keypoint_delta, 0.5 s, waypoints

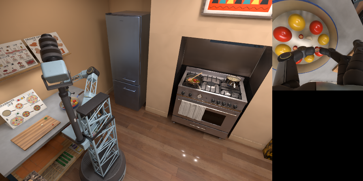R -916 1224 1448, 3 96 -26, 12 -26 -96, 12, tips 0 -20 157, 30 115 164, 0 15 160, -30 116 164. Base. Camera 1288, 0 57 82, 100 0 0

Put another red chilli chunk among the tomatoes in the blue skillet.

R500501502501500497500503506t500501500i500500500m500498499r500500500 B500500500
